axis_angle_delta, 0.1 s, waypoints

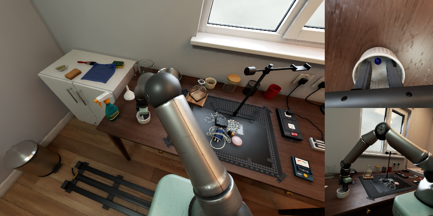R 443 432 32, 0 0 -100, -92 -39 0, 26. Camera 4 173 755, 59 19 -79, 31 -95 0

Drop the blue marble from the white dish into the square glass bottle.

position: 0.0 0.1 -1.3; rotation: -0.29 -0.33 0.90 0.5
